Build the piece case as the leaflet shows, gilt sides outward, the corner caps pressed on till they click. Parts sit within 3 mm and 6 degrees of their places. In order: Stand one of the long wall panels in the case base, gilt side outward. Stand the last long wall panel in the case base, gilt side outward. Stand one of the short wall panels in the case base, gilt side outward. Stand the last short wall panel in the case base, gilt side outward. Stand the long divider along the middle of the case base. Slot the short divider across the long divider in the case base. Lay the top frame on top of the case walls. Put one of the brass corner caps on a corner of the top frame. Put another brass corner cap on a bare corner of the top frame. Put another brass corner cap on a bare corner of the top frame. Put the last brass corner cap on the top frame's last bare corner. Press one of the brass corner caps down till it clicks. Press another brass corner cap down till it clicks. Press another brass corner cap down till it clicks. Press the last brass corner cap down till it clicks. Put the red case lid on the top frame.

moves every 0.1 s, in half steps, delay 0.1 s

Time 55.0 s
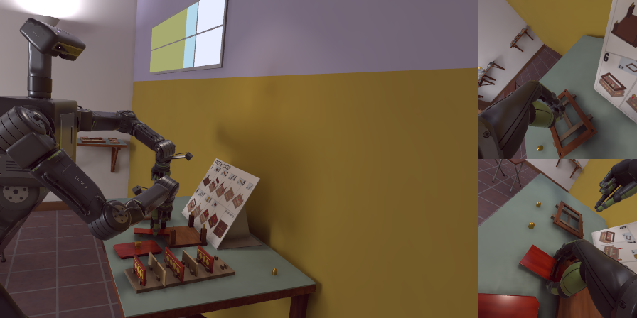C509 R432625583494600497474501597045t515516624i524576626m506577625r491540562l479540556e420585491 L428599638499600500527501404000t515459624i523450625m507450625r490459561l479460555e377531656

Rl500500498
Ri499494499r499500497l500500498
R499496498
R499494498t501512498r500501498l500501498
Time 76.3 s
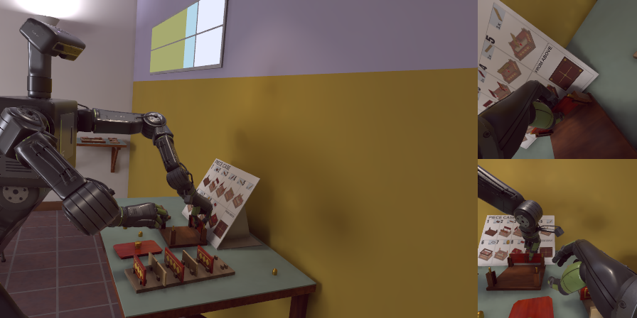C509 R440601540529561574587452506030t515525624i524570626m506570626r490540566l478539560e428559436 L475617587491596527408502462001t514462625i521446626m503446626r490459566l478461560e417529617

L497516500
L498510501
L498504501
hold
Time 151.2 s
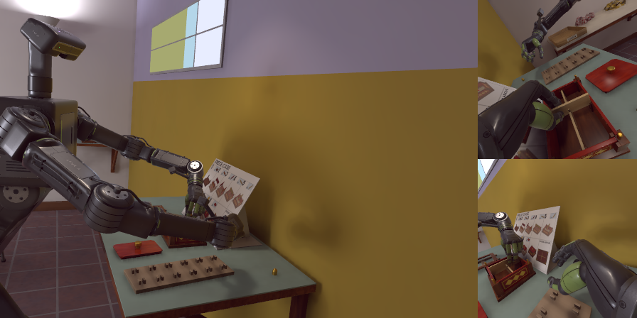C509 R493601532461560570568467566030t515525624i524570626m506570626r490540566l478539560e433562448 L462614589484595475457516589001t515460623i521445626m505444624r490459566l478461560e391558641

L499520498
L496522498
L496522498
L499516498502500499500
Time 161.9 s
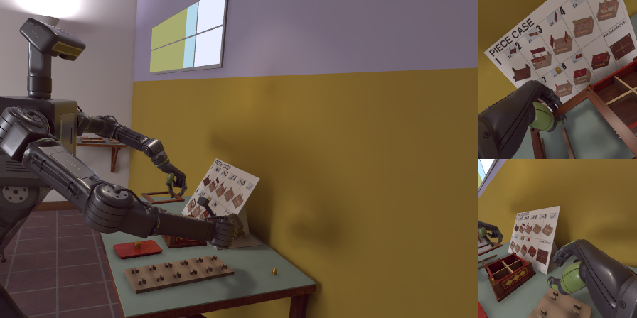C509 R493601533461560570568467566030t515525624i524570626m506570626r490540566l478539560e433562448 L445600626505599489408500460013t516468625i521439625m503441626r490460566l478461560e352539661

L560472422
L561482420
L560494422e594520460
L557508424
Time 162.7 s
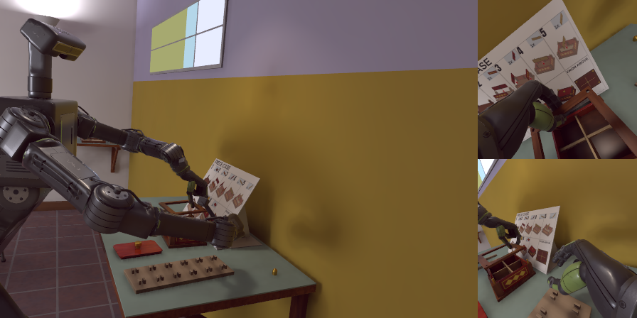C509 R493601532461560570568467566030t515525624i524570626m506570626r490540566l478539560e433562448 L470601595504599489408499460013t516468625i521439625m503441626r490460566l478461560e388551646

L507522489
L500512497
hold
hold
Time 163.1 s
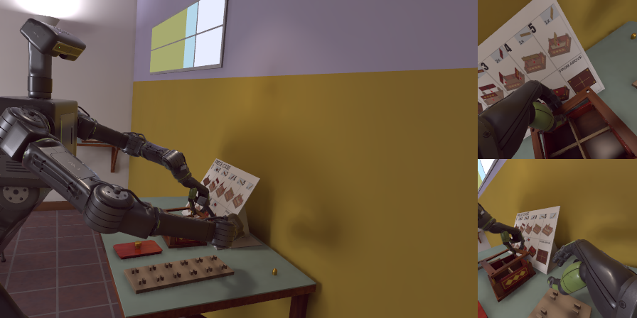C509 R493601532461560570568467566030t515525624i524570626m506570626r490540566l478539560e433562448 L472606593505599489408500460013t516468625i521439625m503441626r490460566l478461560e391554643

hold
hold
hold
L497498503
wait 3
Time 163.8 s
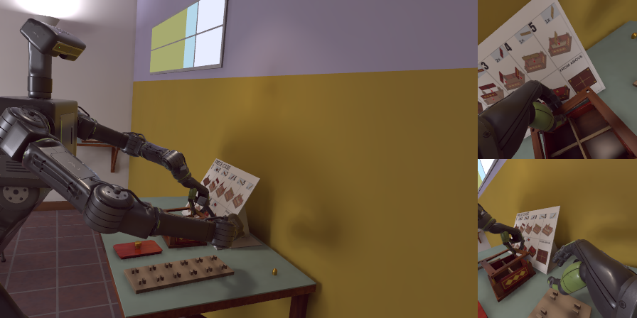C509 R493601532461560570568467566030t515525624i524570626m506570626r490540566l478539560e433562448 L472606593505599489408500460013t516468625i521439625m503441626r490460566l478461560e391554643

L499500498501504504500
L500502497502508509500
L502502496502510509500
L499502496504508507500
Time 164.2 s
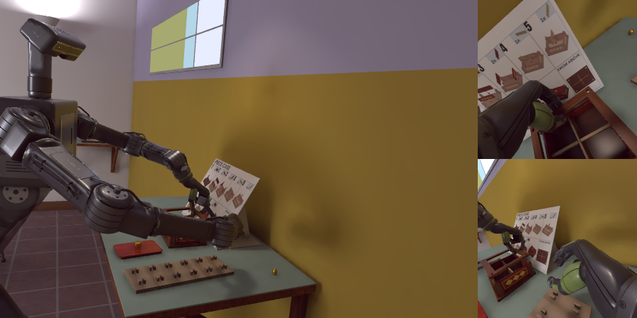C509 R493601532461560570568467566030t515525624i524570626m506570626r490540566l478539560e433562448 L472607593500599489407496464013t516468625i521439625m503441626r490460566l478461560e392554642

L497504497502506506500
L499504498
L498504501500500500500
L497504500
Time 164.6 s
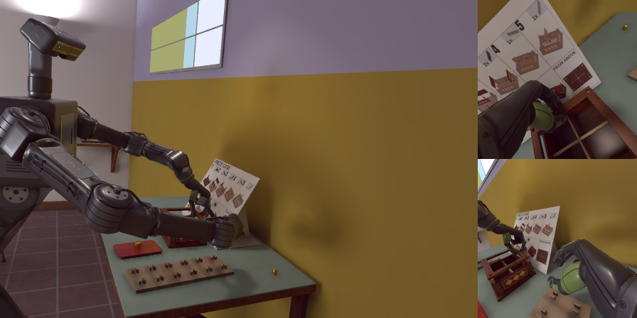C509 R493601532461560570568467566030t515525624i524570626m506570626r490540566l478539560e433562448 L472608593497600491406494467013t516468625i521439625m503441626r490460566l478461560e393554642

L497506500
L497506500
L497506500
L497504500
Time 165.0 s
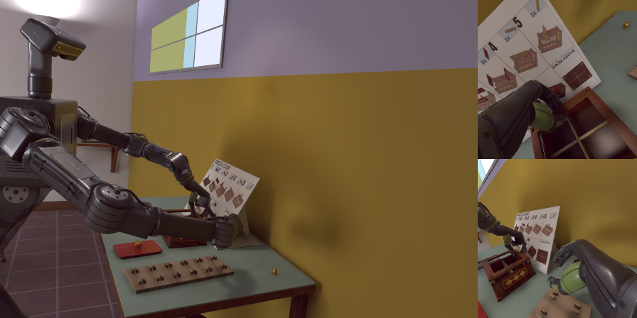C509 R493601532461560570568467566030t515525624i524570626m506570626r490540566l478539560e433562448 L472610593497600491406494467013t516468625i521439625m503441626r490460566l478461560e393554641

hold
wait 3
L498500501
L498502501
L497506500
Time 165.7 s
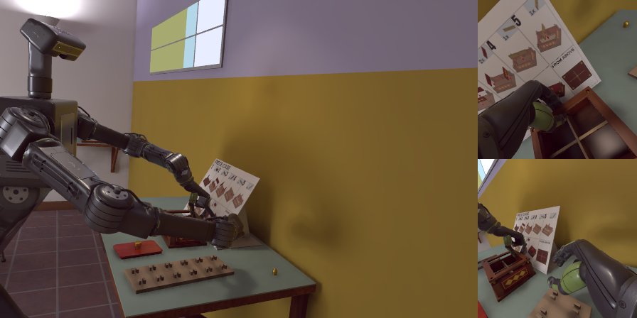C509 R493601532461560570568467566030t515525624i524570626m506570626r490540566l478539560e433562448 L472610593497600491406494467013t516468625i521439625m503441626r490460566l478461560e393555641

L499508498
L499508498
L497508500
L498506501e504494499
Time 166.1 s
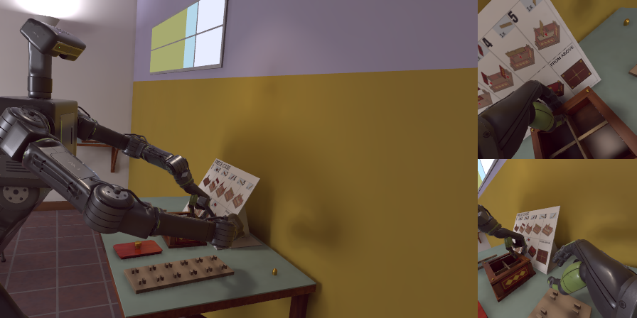C509 R493601532461560570568467566030t515525624i524570626m506570626r490540566l478539560e433562448 L472613593497600491406494467013t516468625i521439625m503441626r490460566l478461560e392556641

Le504494499
hold
L497498500
hold
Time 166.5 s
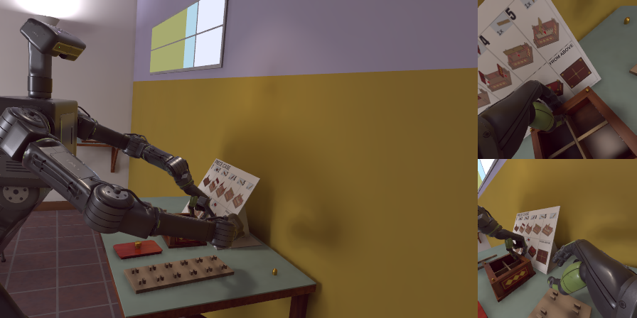C509 R493601532461560570568467566030t515525624i524570626m506570626r490540566l478539560e433562448 L472614593497600491406494467013t516468625i521439625m503441626r490460566l478461560e393555641

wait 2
Rt500496501i500505501m500496497
Rt499485502i497517502m499483486
Rt500474501i495527500m499476469
Rt500472498i494526497m500480461
Rt500478496i494518496m501493470
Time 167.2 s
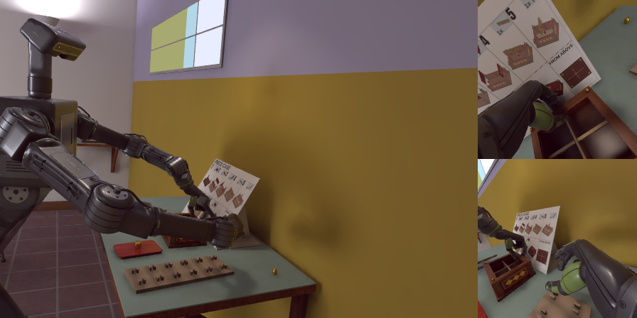C509 R493601532461560570568467566040t515515626i522582628m505557616r490540566l478539560e433562448 L472614593497600491406494467013t516468625i521439625m503441626r490460566l478461560e393555641

Rt500488497m501498485
Rm500499494
Rm500500495
hold
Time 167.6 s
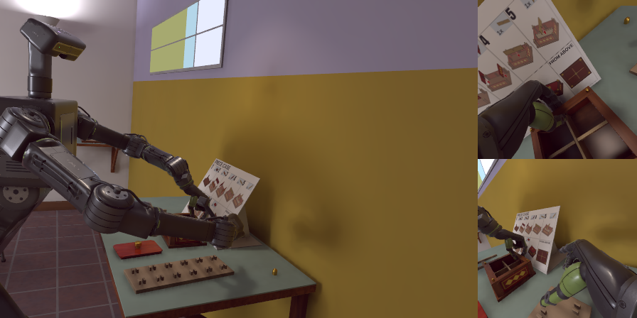C509 R493601532461560570568467566071t515488623i515605624m506543579r490540566l478539560e433562448 L472614593497600491406494467013t516468625i521439625m503441626r490460566l478461560e393555641

Rt500510502i500495502 Lt499498499i500501500m501500499
R494496502497496497500t500517502i500489502m500500499 Lt500499500m501500500
R488496507494490492500t500515501i500489501 Lt500501500i500499500m500499500
R476494518488482489500t500510500i500488500 Lt500502500i500497500m499497500
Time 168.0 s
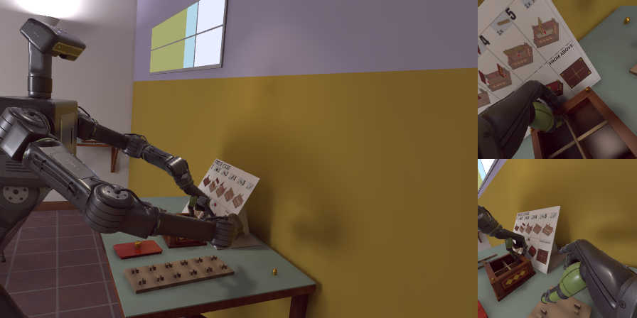C509 R493601533461560569567467567059t515497625i515599626m506544575r490540566l478539560e433562448 L472614593497600491406494467015t516469625i521439625m504440626r490460566l478461560e393555641

R466494525482474484500t500509500i500490500 Lt500504500i499495500m499495500
R457492533478466477500t500513500i500489500 L497492500t500510499i501489500m500490500
R448494538477462472500i500489500 L497486500t499507499i502493500m502492500
R441496542480462470500t500509500i500489500 L497474500499502498500i503496500m503495500
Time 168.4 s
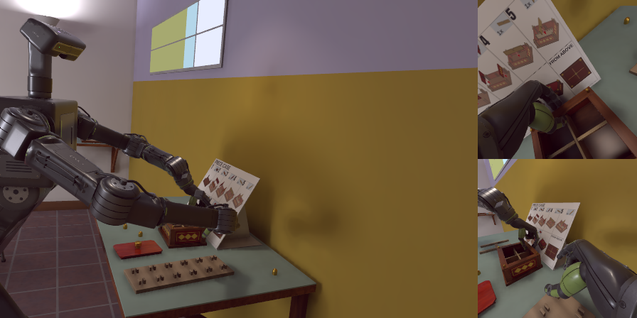C509 R486601537457573553549469582037t515512625i515585626m506543574r490540566l478539560e436557451 L472613593497600491406494467026t516474625i520433626m503434626r490460566l478461560e393555641

R439498543482462469500t500504500i500492500 L497464500494504499500t499500500
R438500541483462467500t501506499i501492499m500500499r500500499l501500499 L496460495489510499500
R437502543487462466500t500502500i500495500m500501500r499500500l501500500 L495464494483516498500
R435504541490462466500t500505499i500494499m500501500r500500499 L494470492476524499500
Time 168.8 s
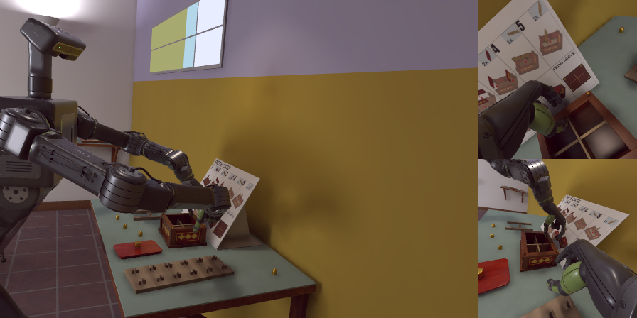C509 R474602545465589530515474595022t515521625i515573625m506543574r490540566l479539559e440552454 L472607592497599487405493471034t515478625i523429626m506429626r490460566l478461560e391553643

R434504542493462467500t501516496i501484496m500500498r500500498l500500498 L491478489469530497500
R432504541496462464500t500505499i500496499m500499500r501500500l500499500 L490484485466530497500
R432506541499462464500t499496501i499505501m500500501r500500501l500500501 L490490485465530498500
R431508539503462466500t499492502 L490492482466532497500
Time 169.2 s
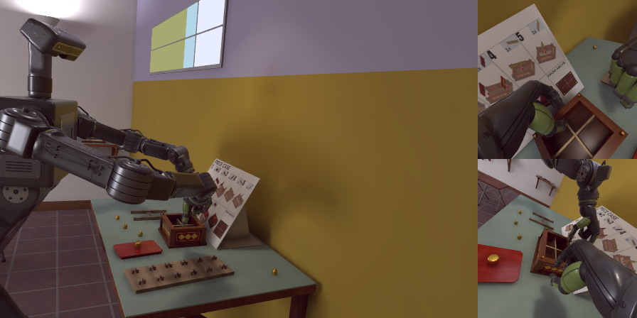C509 R461604554483597517481480596005t516532622i516561623m506543573r490540565l479539558e442548458 L470602589493594467401490493034t515478625i523429626m506429626r490460566l478461560e385551648

R433508538507462465500t500495501m500500501 L490496482465532495500
R434508537509462464500 L492498481465532495500
R433510535510462465500 L492502481466530497500
R434512534513462468500 L493504482469528497500
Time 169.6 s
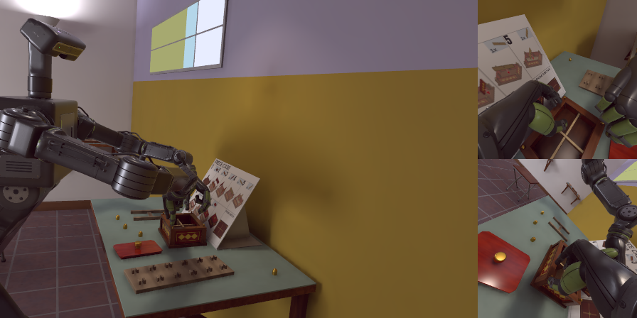C509 R447606563505598519449486585017t515524624i515569625m506544575r490540566l479539560e443547463 L468601585485583446402495518034t515478625i523429626m506429626r490460566l478461560e382555648

R436512533517462470500 L493506485473524496500
R438514531520462471500 L494504490480518498500
R441514529524462472500 L496502493489512499500
R445514528525462474500 L498498494
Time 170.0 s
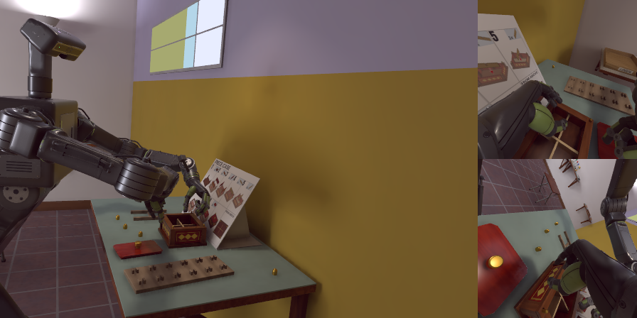C509 R435609571519593532427492568018t515524624i515569625m506544575r490540566l479539560e443550468 L467602583477572435406501535034t515478625i523429626m506429626r490460566l478461560e384563644

R448516525525464477500
R453518521525466480500 L497498497500500500500
R461522519524468482500
R472526513519476489500
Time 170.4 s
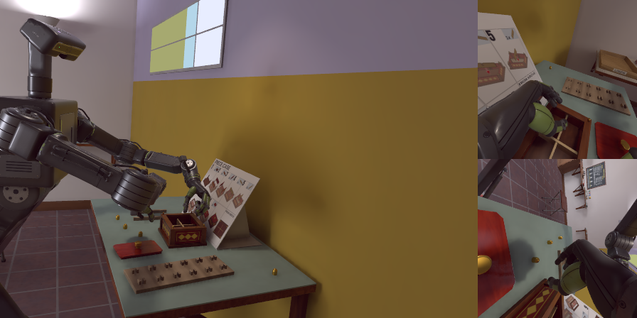C509 R423612579523579557409498541018t515524624i515569625m506544575r490540566l479539560e440558470 L467602582475570433408503538034t515478625i523429626m506429626r490460566l478461560e384564643

R482526507515484493500
R491520502
R496514498502496499500
hold
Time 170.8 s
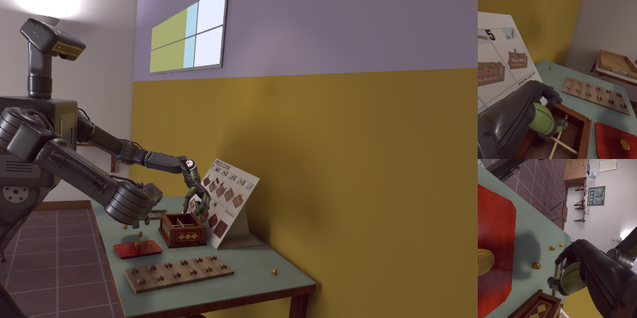C509 R418618581520571568404500528018t515524624i515569625m506544575r490540566l479539560e437566471 L467602582474570433408503538034t515478625i523429626m506429626r490460566l478461560e384564643

R499500498
hold
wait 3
R499498496
R501498494 L499498496
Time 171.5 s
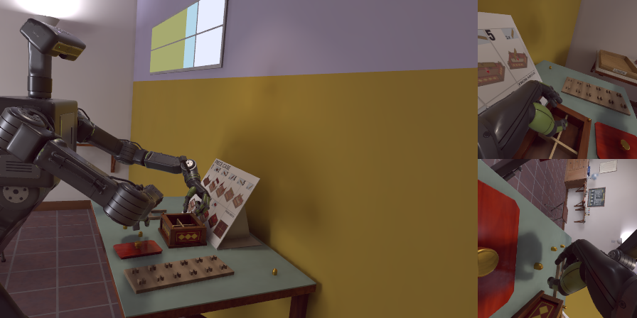C509 R418619581519571568404500527018t515524624i515569625m506544575r490540566l479539560e436567471 L467602582474570433408503538034t515478625i523429626m506429626r490460566l478461560e384564643

hold
hold
hold
R497504497
R498510494
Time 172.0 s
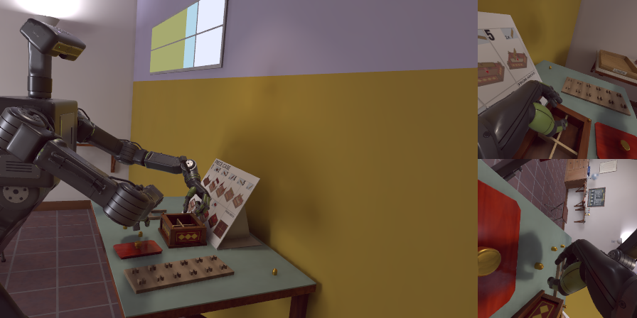C509 R419619581519571568404500527018t515524624i515569625m506544575r490540566l479539560e436567471 L467602582474570433408503538034t515478625i523429626m506429626r490460566l478461560e384564643

R496520493
R498528494500498500500
R498530494
R499524496
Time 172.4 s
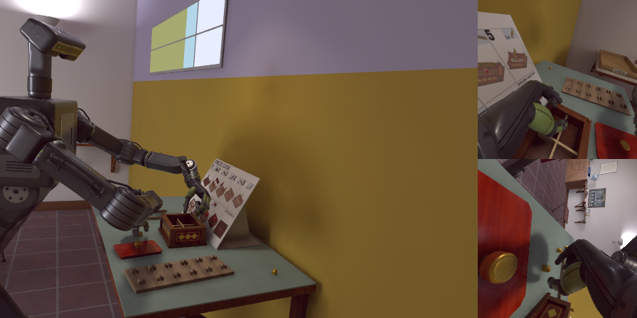C509 R418624580518571568404500526018t515524624i515569625m506544575r490540566l479539560e435569471 L467602582475570433408503538034t515478625i523429626m506429626r490460566l478461560e384564643

R499518498
R499510498
hold
hold
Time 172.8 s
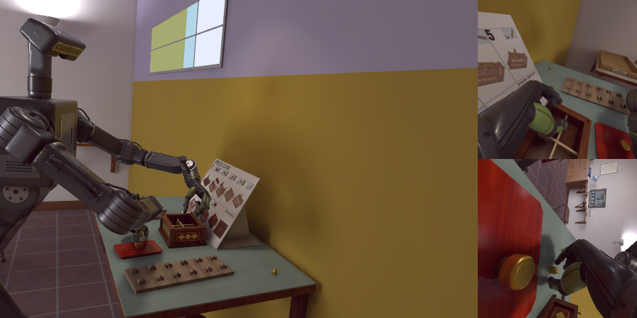C509 R418628580518571568403500526018t515524624i515569625m506543575r490540566l479539560e433572471 L467602582474570433408503538034t515478625i523429626m506429626r490460566l478461560e384564643

hold
Rt500505500i500496500
hold
Rt500505500i500496500
Rt500504500i500496500
Rt500504500i500496500
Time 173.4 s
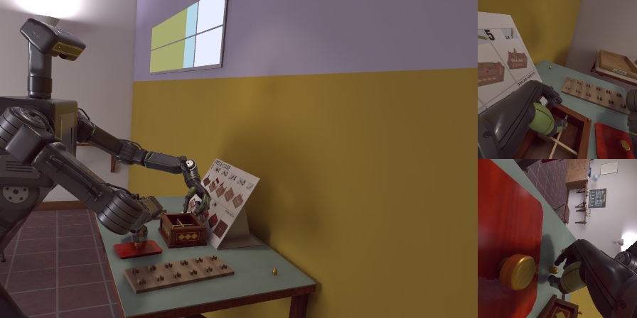C509 R418628580518571568404500526011t515529624i515566625m506543574r490540566l479539560e433572471 L467602582475570433408503538034t515478625i523429626m506429626r490460566l478461560e384564643

Rt500504500i500496500
Rt500504500i501496500
Rt500504500i501496500
Rt500501499i500498499
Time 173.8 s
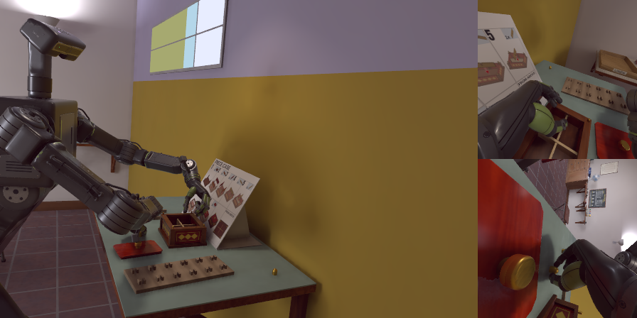C509 R418628580518571568404500526005t515533624i516562625m506543574r490540566l479539560e433572471 L467602582474570433408503538034t515478625i523429626m506429626r490460566l478461560e384564643

Rt500505498i500494498m500500498r500500499l500500499
Rt501510497i501491497m500500497r500500497l501500497
Rt501511497i501490497m500500497
Rt501511497m500500497r500500497l501500497
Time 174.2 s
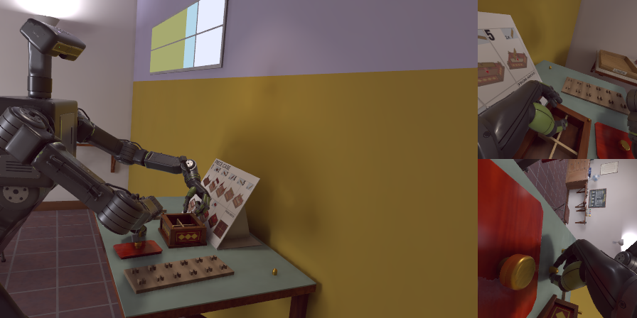C509 R418628580518571568404500526003t515533624i516560625m506544573r490540565l479539559e433572471 L467602582474570433408503538034t515478625i523429626m506429626r490460566l478461560e384564643

Rm500500497r500500497l501500497
Rm500500497r500500497
Rm500500497r500500497l500500498
hold
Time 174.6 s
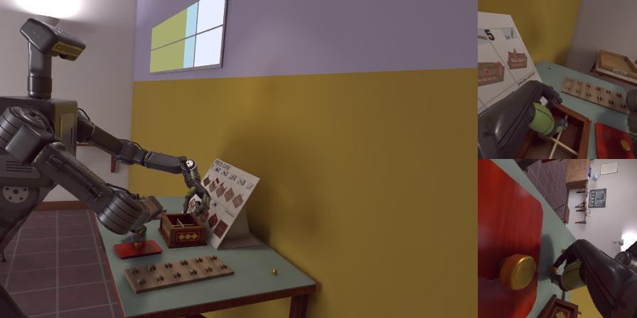C509 R418628580518571568404500526003t515534624i516560625m506544569r490540561l480539555e433572471 L467602582474570433408503538034t515478625i523429626m506429626r490460566l478461560e384564643

R499496498m500500497r500501497l500500498
R499492498
R502482496m500500497l500501498
R508470494502504499500m500500497r499501499
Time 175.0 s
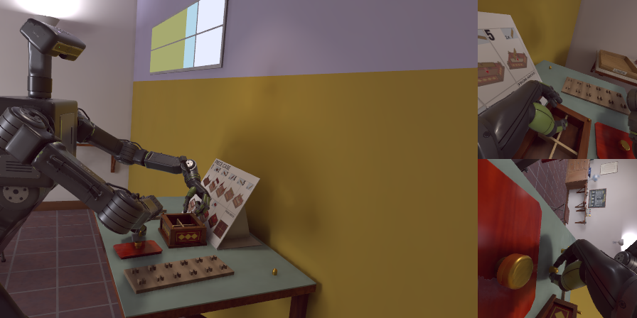C509 R418627580518571568404500526003t515534624i516560625m506544566r490541558l479539552e433572471 L467602582474570433408503538034t515478625i523429626m506429626r490460566l478461560e384564643

R520458486502508499500
R535450479500512500500
R548444473500518500500m500501499r500501499l500501499
R560444466500522500500
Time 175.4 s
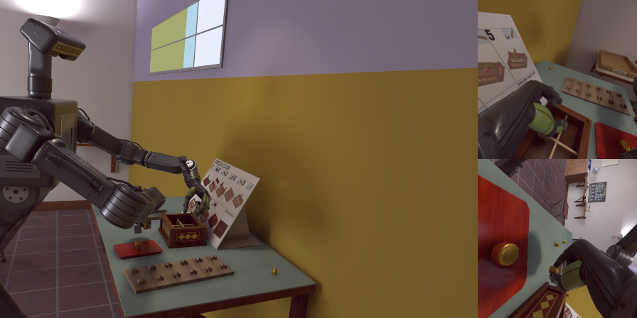C509 R425618577524571567406500533003t515534624i516560625m507544563r490541557l479540552e436566467 L467602582475570433408503538034t515478625i523429626m506429626r490460566l478461560e384564643

R566446461500522500500
R570448460500522500500
R569456461500522500500
R561470464500520500500
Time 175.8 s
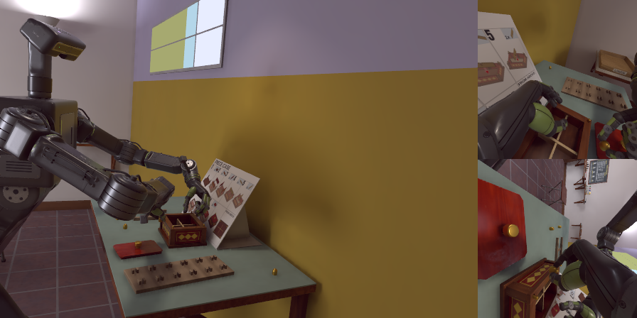C509 R440607568535571561413500549003t515534624i516560625m507545562r490542556l478541551e438558457 L467602582474570433408503538034t515478625i523429626m506429626r490460566l478461560e384564643

R549486472502516499500
R536498481502512499500
R519506489500508500500
R506508495
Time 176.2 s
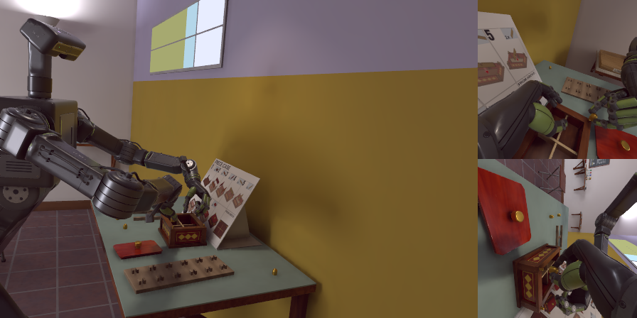C509 R451605563541571558419500558003t515534624i516560625m507545562r490542556l478541551e437555451 L467602582474570433408503538034t515478625i523429626m506429626r490460566l478461560e384564643

R500506497
hold
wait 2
R496500498
R495502497
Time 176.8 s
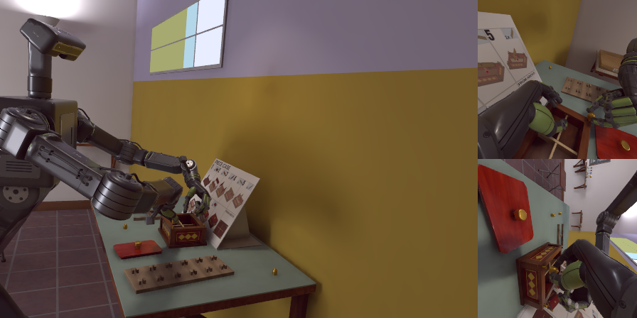C509 R451606563542571557419500559003t515534624i516560625m507545562r490542556l478541551e437556451 L467602582474570433408503538034t515478625i523429626m506429626r490460566l478461560e384564643

R496504495
R496506495
R497506497
R497506497
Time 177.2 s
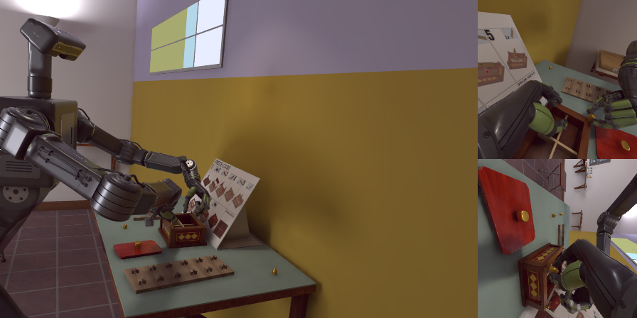C509 R451608562542571557419500559003t515534624i516560625m507545562r490542556l478541551e437556450 L467602582475570433408503538034t515478625i523429626m506429626r490460566l478461560e384564643

R497506500
R497506500
R499506498
R499506498
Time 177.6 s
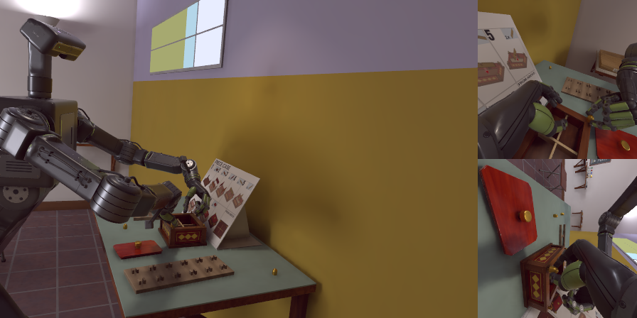C509 R451609562542571557419500559003t515534624i516560625m507545562r490542556l478541551e436558450 L467602582474570433408503538034t515478625i523429626m506429626r490460566l478461560e384564643

hold
hold
R497498497t502511497r500501499l500501500
hold
hold
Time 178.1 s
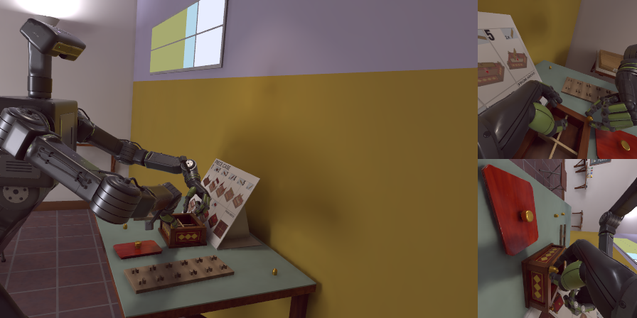C509 R451610562542571557419500559003t515534624i516560625m507545562r490542556l478541551e436558451 L467602582474570433408503538034t515478625i523429626m506429626r490460566l478461560e384564643

hold
Rt501505499i501495499 L497492500
Rt500500499i500499500 L497486500
Rt500498500i500502500 L499482498
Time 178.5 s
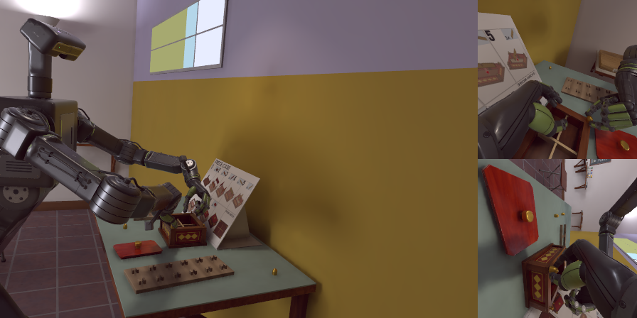C509 R451610562542571557419500559004t516534624i516560625m507545562r490543555l478542551e436558450 L467601582474570433408503538034t515478625i523429626m506429626r490460566l478461560e384563643

Rt500496500i500504500 L497480497
R499490498t500491500i500509500m500500502r500499502l500499502 L499480498
R497478500m500497504r500498506 L499484498
R497460500m500500507r500499504l501498505 L499490498
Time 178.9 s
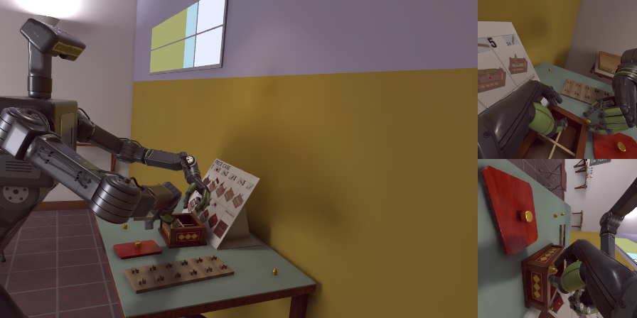C509 R451609562542571557419500559014t515527624i516567625m507545564r490542557l478542552e436558450 L467598582475570433408503538034t515478625i523429626m506429626r490460566l478461560e384562644

R499446498m500500506r500497504l501497504
R499438498m500500506r500498504l501499505
R499440498l501500504
R499456498m500500503
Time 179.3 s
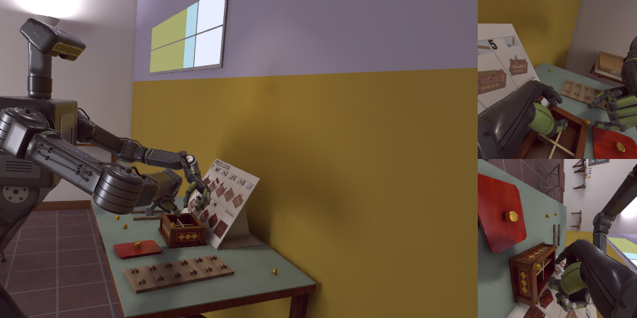C509 R451598562542571557419500559018t515524624i515570626m507543572r490539563l479539557e438552449 L467597582475570433408503538034t515478625i523429626m506429626r490460566l478461560e384562644

R499472498r500500502
R497486500m500500502r500501501
Rr500501501
Rr500501501
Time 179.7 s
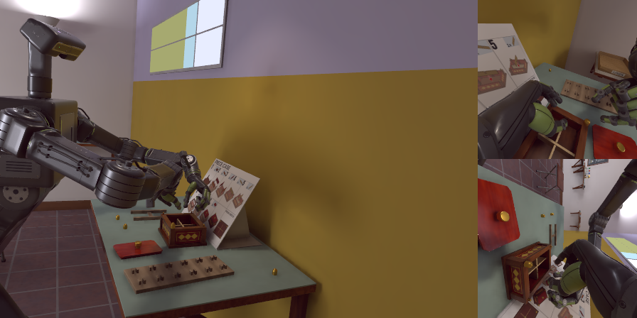C509 R451593562542571557419500559018t515524624i516570626m507543574r490540565l479539559e439549449 L467597582474570433408503538034t515478625i523429626m506429626r490460566l478461560e384562644

hold
B500500501
B500500508
B500500520
B500500535
